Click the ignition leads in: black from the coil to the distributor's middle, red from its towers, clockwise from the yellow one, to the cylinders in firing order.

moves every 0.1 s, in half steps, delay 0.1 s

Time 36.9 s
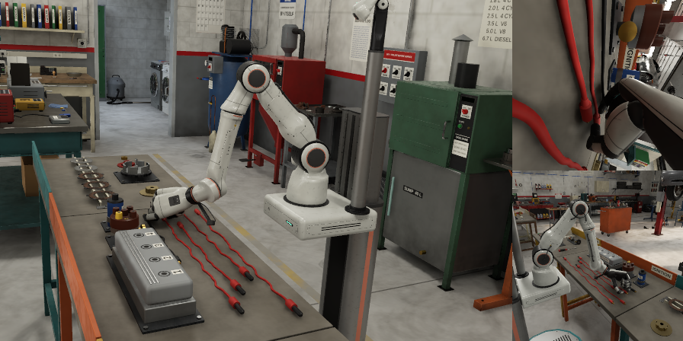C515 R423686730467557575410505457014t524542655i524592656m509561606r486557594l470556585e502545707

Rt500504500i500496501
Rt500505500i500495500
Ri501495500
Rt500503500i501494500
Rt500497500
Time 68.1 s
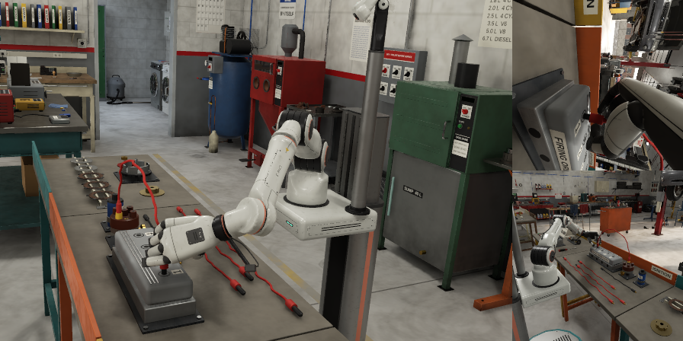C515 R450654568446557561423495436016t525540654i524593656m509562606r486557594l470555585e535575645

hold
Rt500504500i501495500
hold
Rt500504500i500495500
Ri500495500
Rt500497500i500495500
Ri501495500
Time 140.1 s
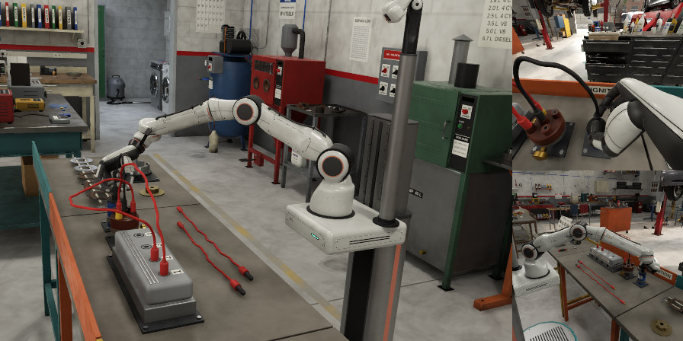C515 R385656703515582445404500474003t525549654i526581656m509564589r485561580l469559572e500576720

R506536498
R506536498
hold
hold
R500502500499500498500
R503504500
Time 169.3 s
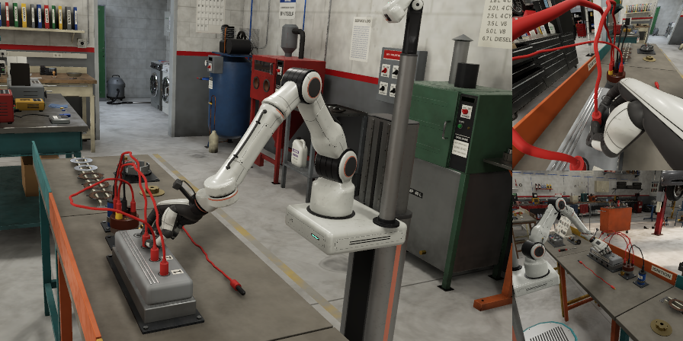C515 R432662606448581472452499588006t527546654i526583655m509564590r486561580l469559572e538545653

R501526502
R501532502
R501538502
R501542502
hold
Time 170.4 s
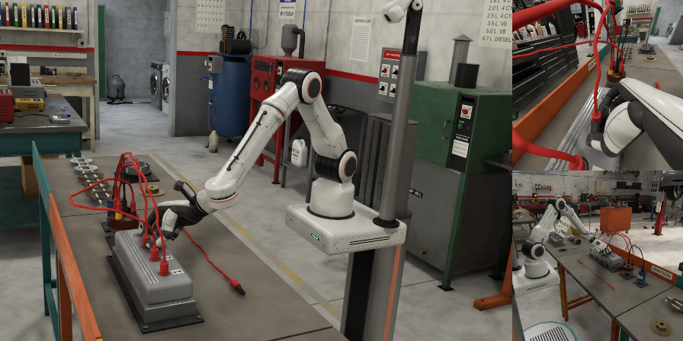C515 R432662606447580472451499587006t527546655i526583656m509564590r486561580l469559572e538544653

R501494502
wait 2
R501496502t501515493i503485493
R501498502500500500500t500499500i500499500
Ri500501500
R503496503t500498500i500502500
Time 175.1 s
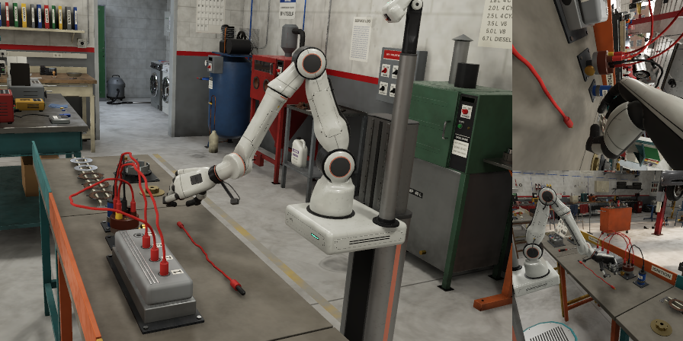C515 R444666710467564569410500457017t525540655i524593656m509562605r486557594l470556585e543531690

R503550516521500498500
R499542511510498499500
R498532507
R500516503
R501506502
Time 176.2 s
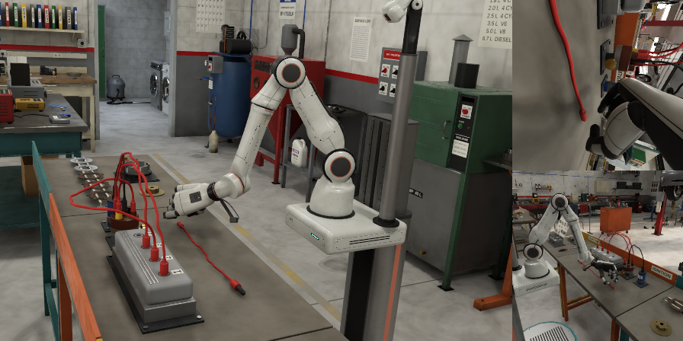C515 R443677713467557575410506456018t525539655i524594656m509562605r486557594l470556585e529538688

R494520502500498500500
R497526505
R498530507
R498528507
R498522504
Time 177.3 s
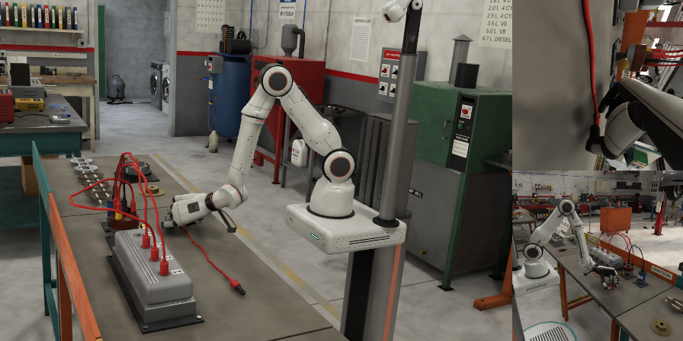C515 R441687715466557575411506455017t525540655i524594656m509562605r486557594l470556585e520544688

Ri501495500
Ri501495500
Ri501495500
Rt500501500i501495500
R504502502t499502500i500495500
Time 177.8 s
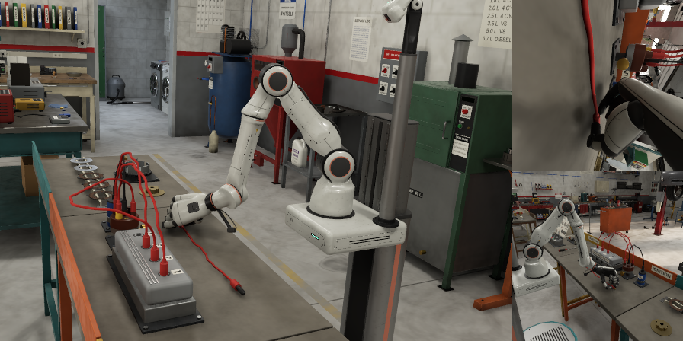C515 R441686715466557575411505455009t525545655i525588657m509562605r486557594l470556585e520544688

Rt500503500i500495500
Rt500504500i500495500
Rt500504500i500495500
Rt500498500i501495500
Ri500498500
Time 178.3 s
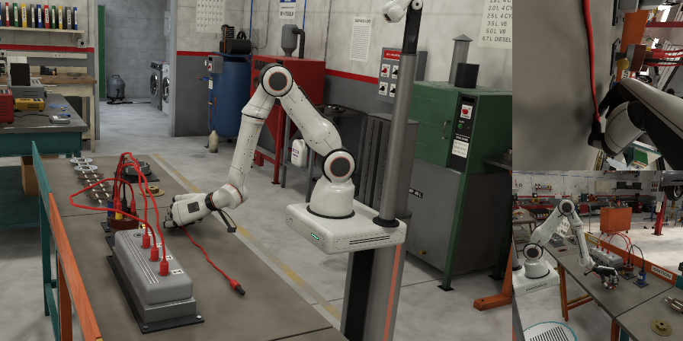C515 R441686715466557575411505455003t524548655i525583657m509562605r486557594l470556585e520544688

Rt501504498i501496498m500500499r500500499l500500499
Rt501511495i502491494m500500495r500500496l500500496
Rt502516493i503486492l501500496
Rm500500495r500500496l501501496
Rm500500496r500500496l501501496
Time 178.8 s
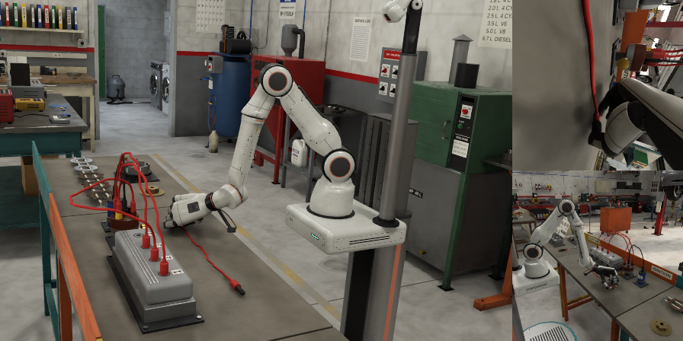C515 R441686715466557575411505455001t524549654i526581656m509562600r486557590l470556581e520544688

Rm500500496r500500496
R503502500m500500496r500501496l501501497
Rm500500496r500501496l500501497
Rm500500496r500501496l500501497
Rm500500496r499501496l500501497
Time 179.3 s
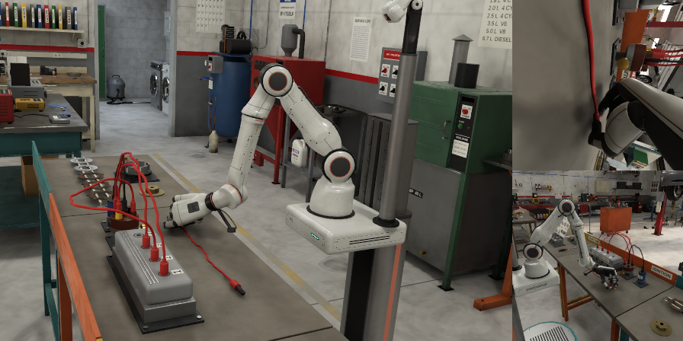C515 R441686715466557575411505455001t524550654i526581656m509562593r486558583l470558575e520544688

hold
Rm500501497r499502498l500501498
hold
hold
Rm500501499r500502499
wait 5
R504478499
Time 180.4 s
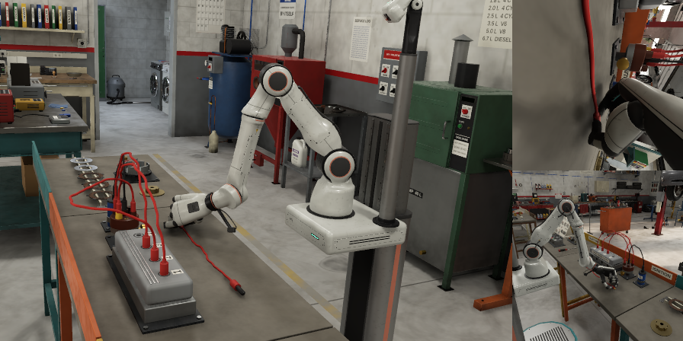C515 R441686715466557575411505455002t524550654i526581656m509564589r486561580l469559572e520544688

R505454496496502501500
R500432497481504506500
R497428500465506508500t501510496i501490495
R494434505454510510500t502511496i502489495
R492442506445512512500t502512495i502488494
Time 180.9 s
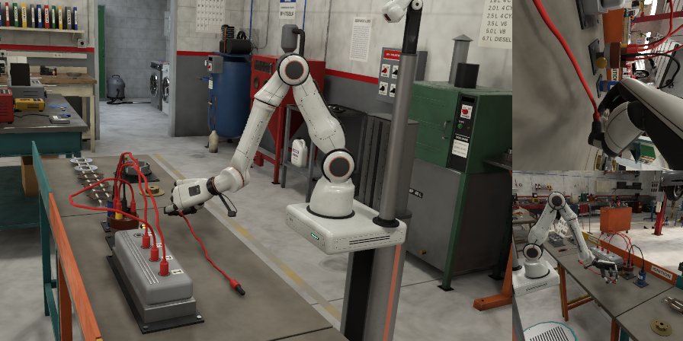C515 R441672713466571562409491460002t524550654i526581656m509564589r486561580l469559572e538533693

R492446506442512509500t502514494i502487493
R490444506443514507500
R484442503447514506500t502515493i503486493
R483444499450514503500t502513494i503487494
R479446491456514501500t502511495i502489495
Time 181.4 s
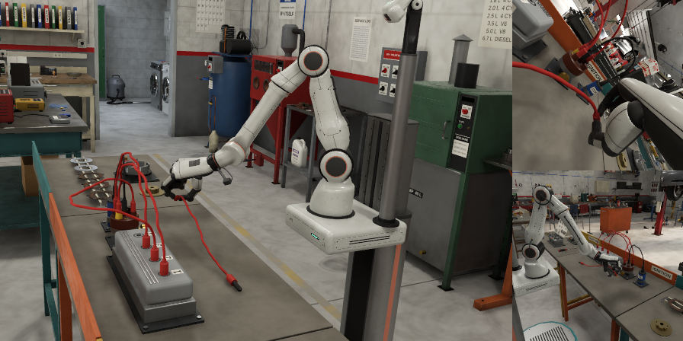C515 R437658712466591523406470483002t524550654i526581657m509564589r486561580l469559572e553527698

R477448485457514499500t502513494i502487493
R475450479462514498500t502509496i501491495r499501499
R477454475465512498500t502511495i502490495
R477458473465510498500t501507497i501493497l500501499
R480466473466510497500t501509496i501491496r500500499
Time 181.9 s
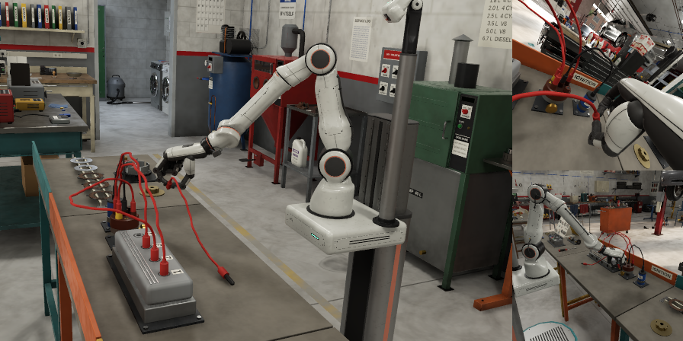C515 R430646704470595493405470505002t524549654i526581657m509564589r485562579l469559572e558526698

R481474474469508497500t502511495i502489495
R481482471469504495500t501508496i501492496
R480488470468500493500t502508497
R473492465469498492500t502507497i501493497
R463494463468496490500t502509496i502491496l501499501
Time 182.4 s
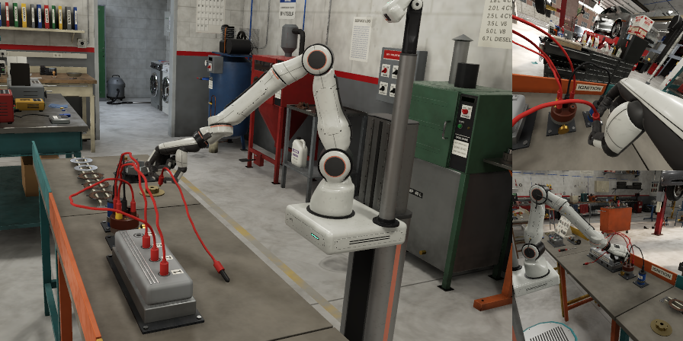C515 R425641695475591468403479515002t525549655i526581657m509564589r486561579l468560571e553527700

R444492456466496487500t502511495i502490495
R428492449466496484500t502513494i502488494
R424502447469496485500t502515493i502487493
R430514452473496486500i502486492
R452530465482498491500
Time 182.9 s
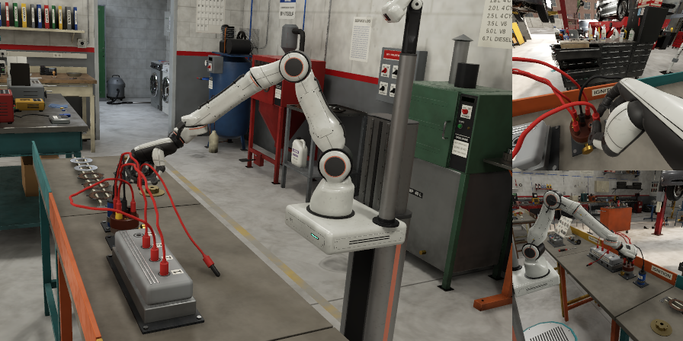C515 R407642680491581442401498513002t524549655i526581657m509564589r486561579l469559572e532536702

R475544482489500496500
R495542494
R502532499
R503516500
R503506500
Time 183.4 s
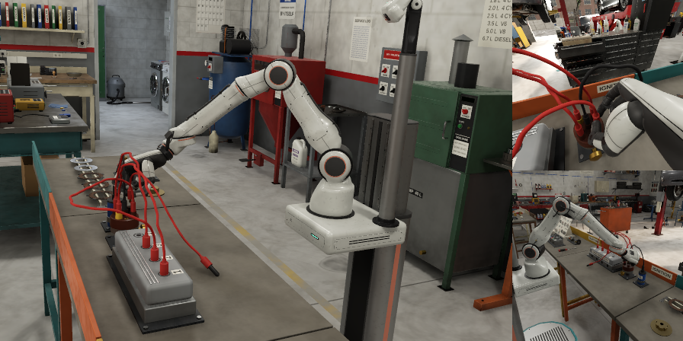C515 R404651677493578438401501513002t524549655i526581657m509564589r486561579l469559572e524541703

Ri503486493
Rt501510496i502490495
Rt501508497i502493497
hold
hold
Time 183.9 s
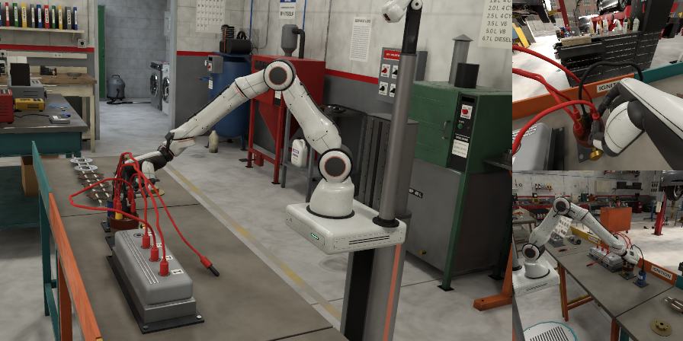C515 R404651677492578438401501514002t524549655i527581657m509564589r486561579l469559572e524541703

R503496497
hold
hold
hold
R503498500
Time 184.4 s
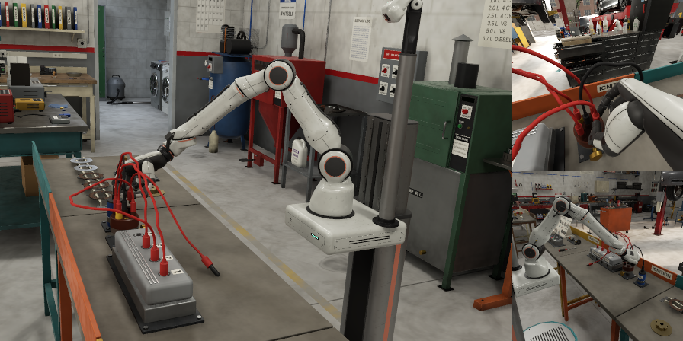C515 R404651677492578438401501514002t524549655i527581657m509564589r486561579l469559572e525541703

R503500500
R504504502
R504508502
R503510500
R503510500
R503510500
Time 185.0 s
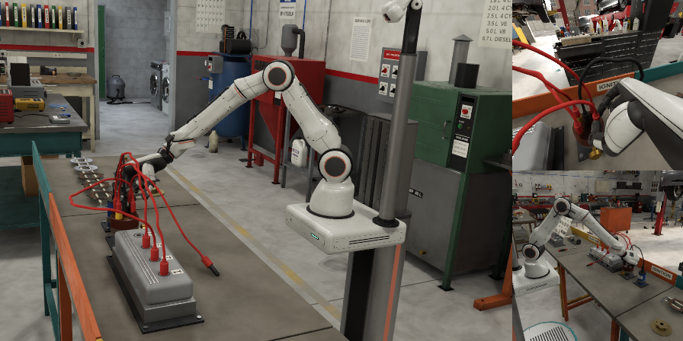C515 R404654677492578438401501513002t524549655i527581657m509564589r486561579l469559572e523542703

R503512500
R502514499502500499500
R502514499t502509497i501491496
Rt501511496i501490495
Rt501512495i501489494
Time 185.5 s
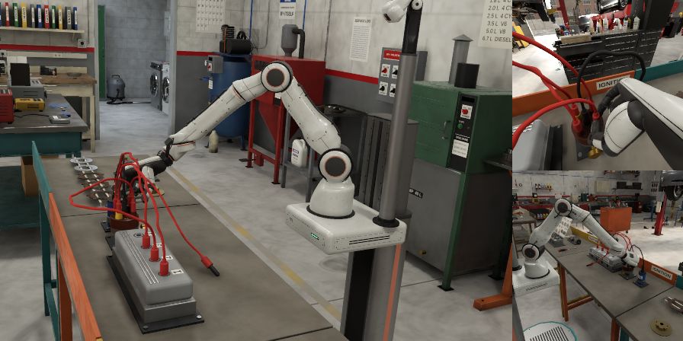C515 R404656677492579439401501513002t525549654i527581657m509564589r486561579l469559572e522543704

R504504499t501514494i501487493
Rt502515494i502486493
R504506499t503521490i504481489m500500501r500500501
R504512499t504529484i506474483
R504518499i506473483
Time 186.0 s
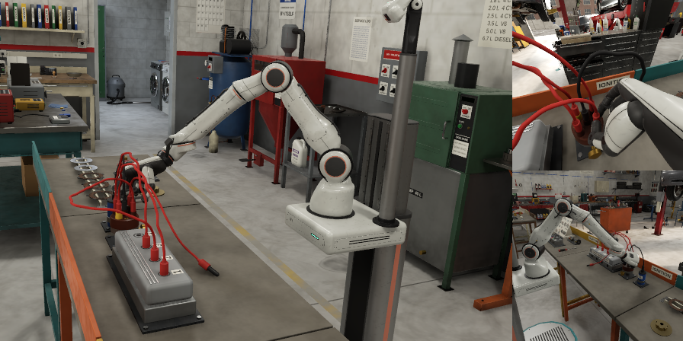C515 R404656677492579439401501514002t525549654i526581656m509564589r486561580l469559572e522543704

R504522499r500500499
R504526499
R504532499
R506534498
R505530496
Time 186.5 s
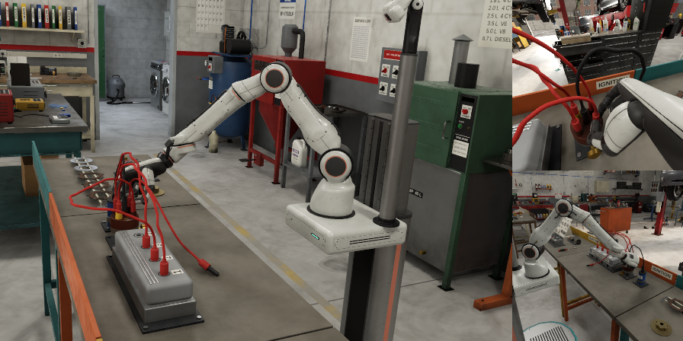C515 R404658677492579439401500513002t527549654i526580656m509564589r486561579l469559572e521544704

R506530498
hold
hold
R506532498500500497500
R500500500500500500500
R502502499
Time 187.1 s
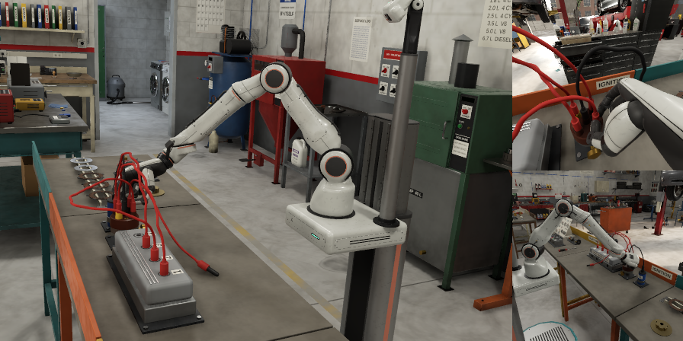C515 R404658677491579439401499513002t527549654i526580656m509564589r486561579l469559572e521544704

R502500499
R503494500
R503492500
R500492500t502528484i506475483m500500499
hold
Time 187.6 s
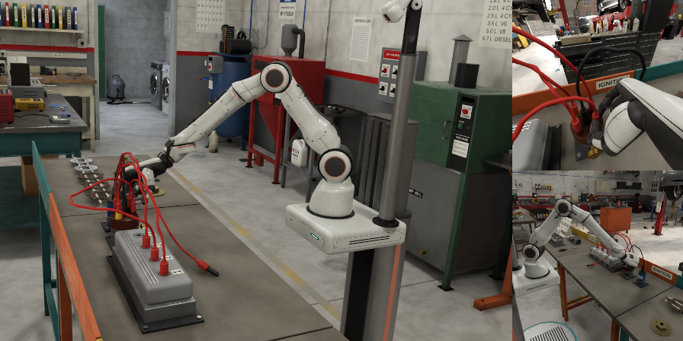C515 R404657677491579439401500514002t526549655i526580657m509564589r486561579l469559572e522544704

Rt503530482i506473481
hold
Rt501516493i503485492
R500496500t499500500i500499500
R500496500500500500500t500499500i500501500
R503498500t501498500i500502500
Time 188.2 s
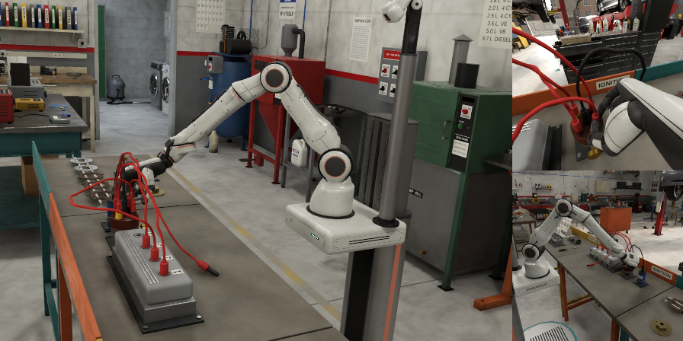C515 R404657677492579439401500514004t526547656i526581658m509564588r486561579l469559572e522544704

R503488503t501498499i500503499
R504466507t500498499
R516444516500504500500t499493499i499509500m500498506r500498505l501498504
R535432523499508498500t498492500i498510500m500497510
R563440522497518497500t499495500i499508500m500498512r500496506l501497505
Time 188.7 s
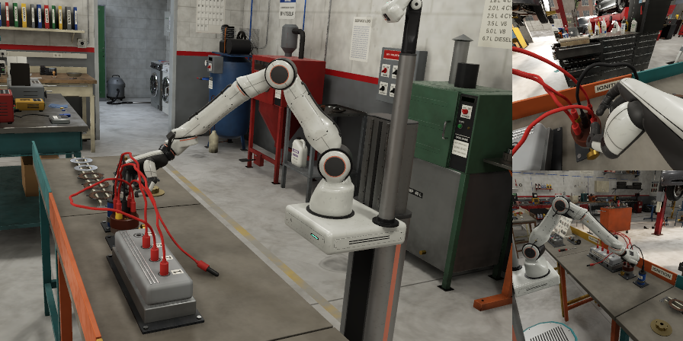C515 R407647680490579439401500517014t525541655i525590657m509562594r486559583l469557575e529538703

R595458516496530493500t499499500m500500509r500498507l501499506
R615484502497540490500m500501506r500499506
R617504487498546488500m500501504r500500506l500500503
R598520477501542486500r500500503l500500503
R566524470501532486500r500500503
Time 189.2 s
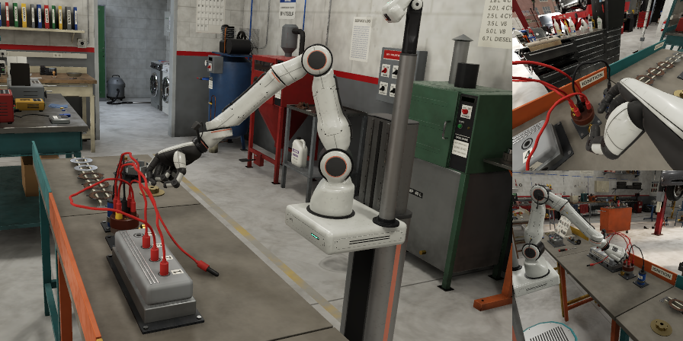C515 R433642681474579444415508552017t524539655i524593657m509562605r486557592l469556582e559525696

R539524469502524487500l501500502
R531526469502520487500l501500502
R531524466502522487500
R539526454502526480500
R545526441501528473500
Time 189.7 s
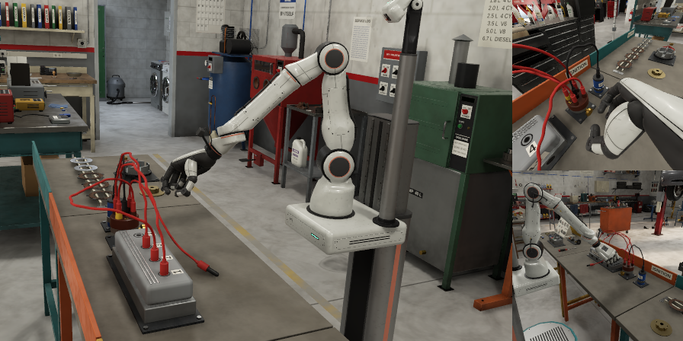C515 R442647673471583452432517571017t524540655i524593657m509562605r486557594l470556585e565524693

R551528433501530467500
R557524431500534463500
R558518432496536459500
R555516435494536455500
R549514440491534455500
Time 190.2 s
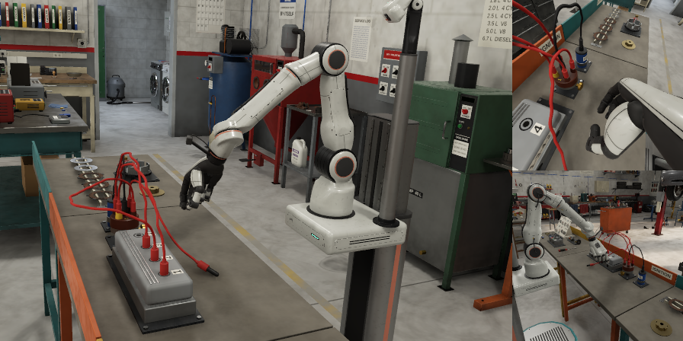C515 R457653656484590460468534589017t524540655i524593657m509562605r486557594l470556585e560525687

R546512443490532454500
R544514444490532454500
R540516445491530455500
R537520448492526457500
R534522450493524461500
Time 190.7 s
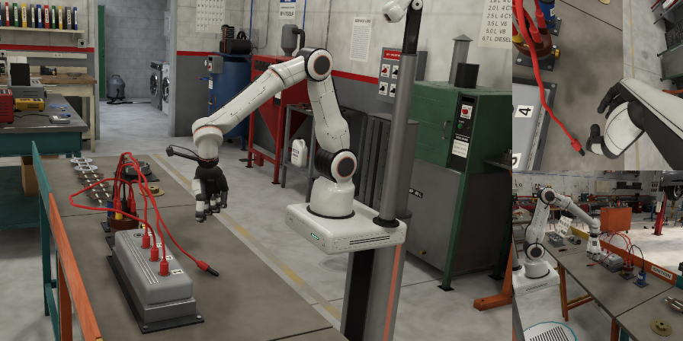C515 R470657641507590456512543590017t524540655i524593657m509562605r486557594l470556585e546531679

R528526455494518468500
R522532461495512478500
R514534470495506488500
R510528481498502494500
R505518490
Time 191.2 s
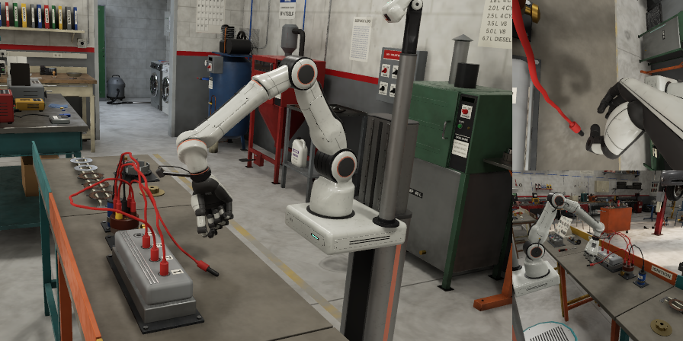C515 R476665632518587454529540587017t524540655i524593657m509562605r486557594l470556585e536537673

R503506497
R503500500
hold
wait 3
R501500504
hold
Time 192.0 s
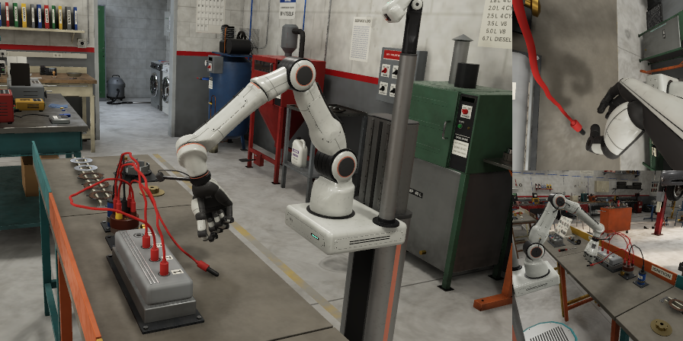C515 R476667631518586453529541587017t524540655i524593657m509562605r486557594l470556585e535537672

hold
hold
R491522489501494492500t499497500i499503500
R481544474503488482500
R473560465504484473500t500498500
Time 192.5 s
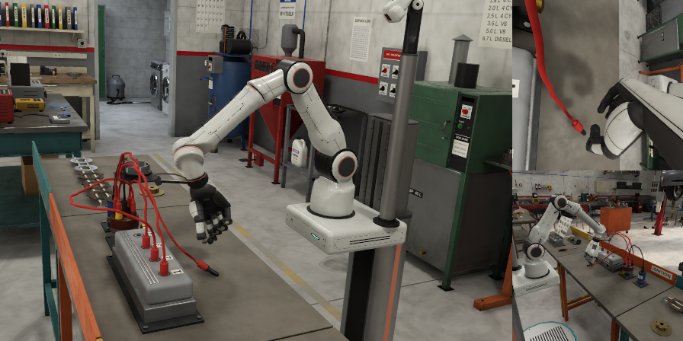C515 R475671629526585455528538588020t524538655i524596657m509562605r486557594l470556585e528543668

R476560465504484473500
R492550472503490485500
R509536482
R514522488
R510514494498500501500
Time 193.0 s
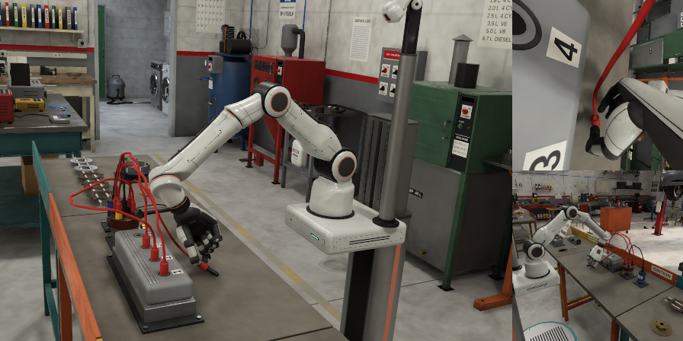C515 R474683622540582460525532591021t524537655i524596657m509562605r486557594l470556585e517557660

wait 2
R501498502
hold
Rt500505500i500497500
Rt501507500i501494500
Rt500506500
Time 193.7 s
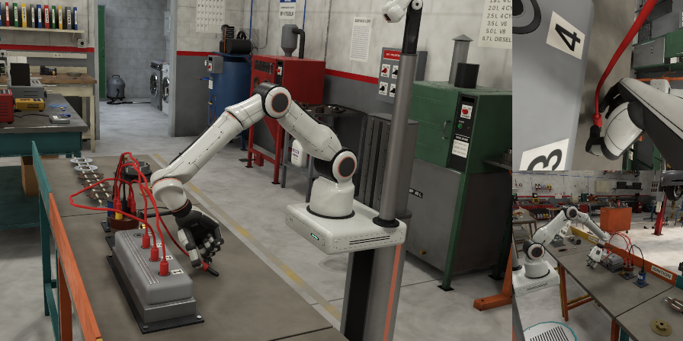C515 R474684622540582460525532591018t524539655i524595657m509562605r486557594l470556585e517557659

Rt500502500i501494500
Ri501494500
Rt500501500i501494500
Rt500502500i500494500
Rt500504500i500494500
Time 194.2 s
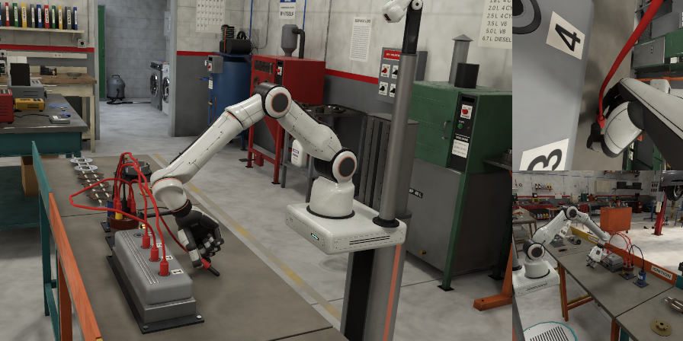C515 R474684622540582460525532591009t524544655i526586657m509562605r486557594l470556585e517557659

Rt500504500i500494500
Rt500500499i500497499
Rt501504498i501495497m500500499r500500498l500500499
Rt501509496i502491495m500499495r500500496l500500496
Rt502513494i503488493r500500496l501500496
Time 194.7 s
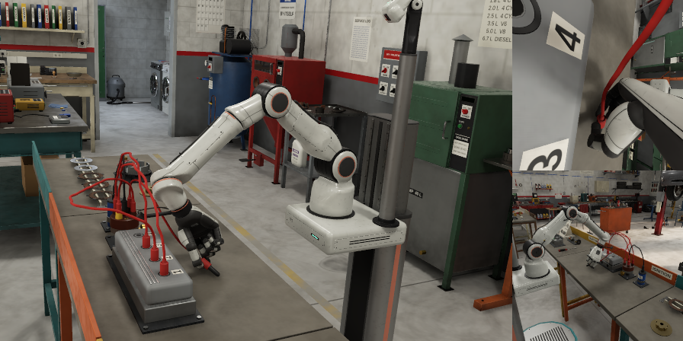C515 R474684622540582460525532591004t524546654i526581657m509562604r486557593l470556584e517557659

Rm500500495r500500496l501501496
Rt502513495i502488494m500500495r500500496l501501496
Rt501512496r500500496
Rm500500496r500501496l500501497
Rt501507498i501492497
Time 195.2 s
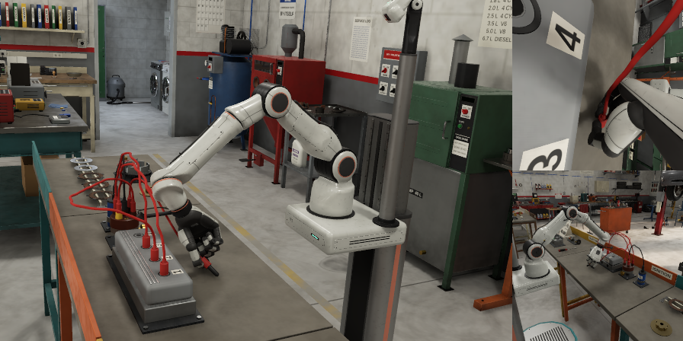C515 R474684622540582460525532591000t524549653i527579656m509562596r486557586l470557578e517557659

Rt501502499i500497499m500500501r500500501l500500501
Rt501500500i500500499
Rt500499499i500501499
Rt500499499i500502499m500500501r500500501
Rt500498499i500502499
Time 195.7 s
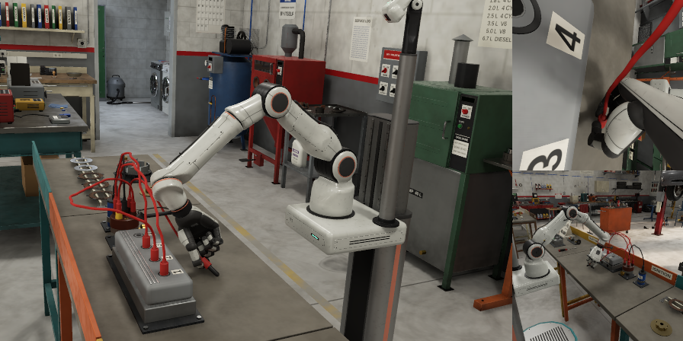C515 R474684622540582460525532591003t524547653i527581656m509562597r486557587l470557578e517557659

Rt500494501i499507500m500500502r500500502l501499501
Rt499489502i498513500m500500505r500500503l501499503
Rt500492501m500500506l501498504
Rt500497500m500500505r499500503l500500502
Rt500501500i499501501m499500503r499500503l500500503
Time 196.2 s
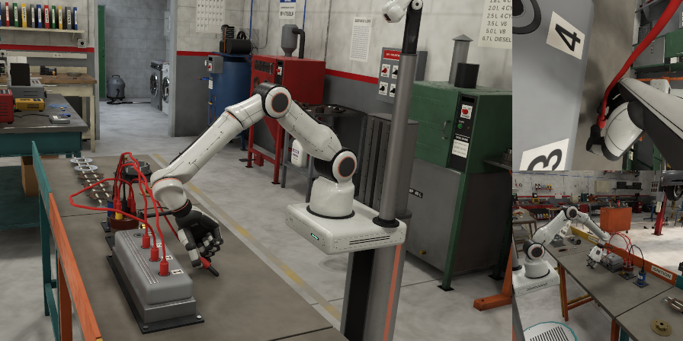C515 R474684622540582460525532591019t524537654i525594656m509561602r487557590l470555582e517557659

Ri499500501m499500502
Rr500500502l500500502
hold
R501496502r500500501
R503494503
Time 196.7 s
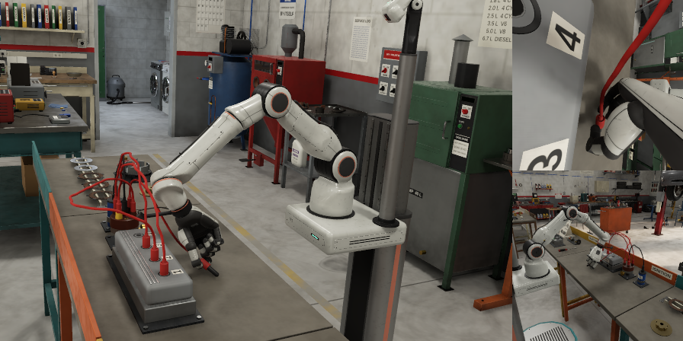C515 R474684622540582460525532591018t524538654i524595657m508561605r486557593l469556584e517557659

hold
R504496502
hold
R501496502
hold
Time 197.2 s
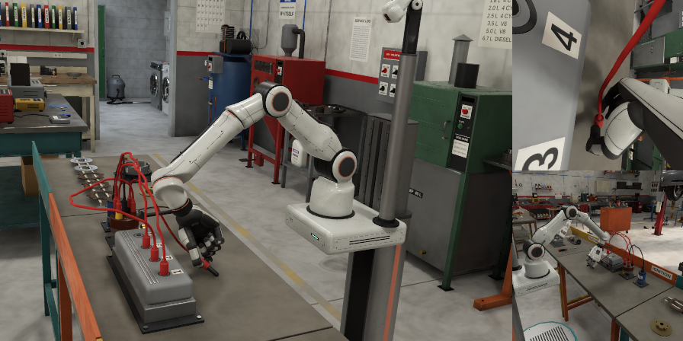C515 R475683622540582460525532591018t524538654i524595657m508561605r486557594l469556584e518557660

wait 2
R504496502501502507500
R508492501503506513500
R510490499504506515500
R507492502504506515500
R504494502
